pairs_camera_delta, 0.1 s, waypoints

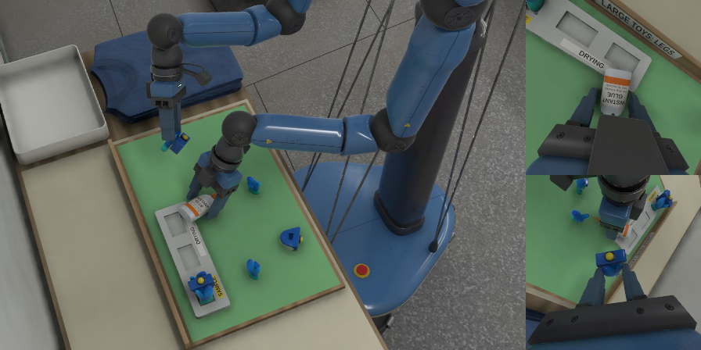R -202 -96 1589, 1 92 40, -21 40 -90, 33. L -135 65 1625, -39 72 57, -69 -64 34, 58. Base. Camera 1403, -1 -57 -82

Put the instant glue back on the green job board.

R: position x=+0 y=+0 z=+0 rotation rx=-0.1 ry=-0.3 rz=+0.2 grip=-32 | L: position x=+0 y=+0 z=+0 grip=-21 | base forward=+0 left=+0 turn_left=+0.0
